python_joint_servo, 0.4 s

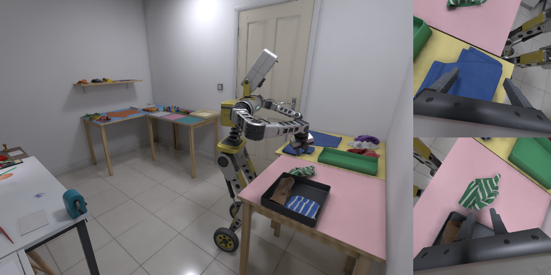R joints 87 60 -92 115 -82 61 -69, 420 -152 942, 11 45 -88, 84 43 33, 35. L joints 15 77 -32 108 106 -68 -76, 347 297 850, -2 -55 -84, -100 2 0, 100. Torso joints 402. Base. Camera 418 -1343 1429, -43 84 -34, 89 45 -2
right.servo_j([1.520, 1.050, -1.611, 2.006, -1.434, 1.056, -1.200])
right.gripper.move(0.035)
left.servo_j([0.266, 1.348, -0.556, 1.880, 1.848, -1.189, -1.333])
left.gripper.move(0.100)
torso.move(0.402)
base.move(0.000, 0.000, 0.000)

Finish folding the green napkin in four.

right.servo_j([1.509, 0.905, -1.594, 1.880, -1.413, 1.069, -1.263])
left.servo_j([0.269, 1.344, -0.557, 1.882, 1.844, -1.190, -1.327])
base.move(-0.014, 0.000, -0.072)
